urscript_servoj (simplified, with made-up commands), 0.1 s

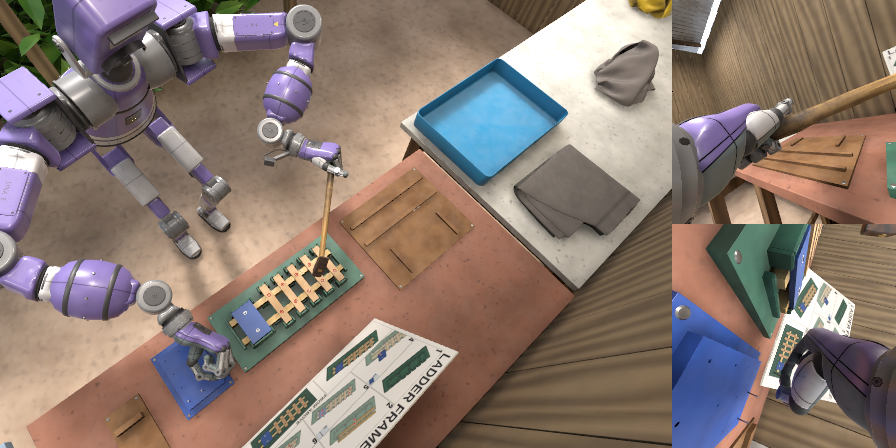R joints 130 53 -113 92 8 -39 23, 729 -321 859, 67 -62 -41, 68 74 0, 0, tips 18 40 106, 19 51 108, 6 45 64, -10 42 57. L joints 134 54 -120 126 1 -89 131, 609 239 885, 71 6 -70, -58 -51 -64, 0, tips 64 -97 79, 22 -37 61, 5 -41 52, -12 -41 48. Torso joints 278. Base. Camera 902 -226 1770, -23 37 -90, 75 65 8
right: servoj([2.2629, 0.9267, -1.9714, 1.6091, 0.1378, -0.6814, 0.4028])
right: rq_move(255)
right: set_thumb([0.018, 0.040, 0.106])
right: set_index([0.019, 0.051, 0.108])
right: set_middle([0.006, 0.045, 0.064])
right: set_ring([-0.010, 0.042, 0.057])
left: servoj([2.3366, 0.9459, -2.0928, 2.1918, 0.0108, -1.5579, 2.2916])
left: rq_move(255)
left: set_thumb([0.064, -0.097, 0.079])
left: set_index([0.022, -0.037, 0.061])
left: set_middle([0.005, -0.041, 0.052])
left: set_ring([-0.012, -0.041, 0.048])
set_torso([0.278])
set_base([0.000, 0.000, 0.0000])

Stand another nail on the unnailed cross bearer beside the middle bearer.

right: servoj([2.3225, 0.8910, -1.9742, 1.6194, 0.2259, -0.6844, 0.3389])
right: rq_move(254)
right: set_thumb([0.018, 0.043, 0.104])
right: set_index([0.020, 0.048, 0.105])
left: servoj([2.4372, 0.9851, -2.0379, 2.1702, 0.3287, -1.3597, 2.1933])
left: set_thumb([0.064, -0.096, 0.079])
left: set_index([0.022, -0.039, 0.058])
left: set_middle([0.005, -0.045, 0.052])
left: set_ring([-0.012, -0.042, 0.046])
set_base([0.000, 0.000, 0.0002])
